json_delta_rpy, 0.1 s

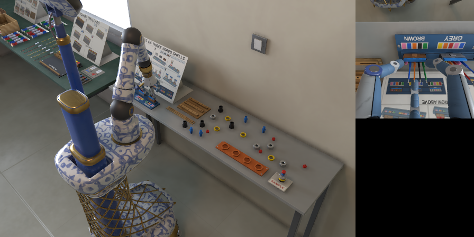R 434 219 847, 14 -1 -99, 51 86 7, 54, tips 0 -35 147, 30 17 147, -30 18 146. Base. Camera -623 -1099 2099, 52 55 -66, 70 -72 -4

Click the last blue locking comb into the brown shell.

{"arm": {"grip": 0.33, "thumb": {"thumb_x": 0.0, "thumb_y": 0.7, "thumb_z": -1.0}, "middle": {"middle_x": -0.1, "middle_y": -0.4, "middle_z": -1.0}}}
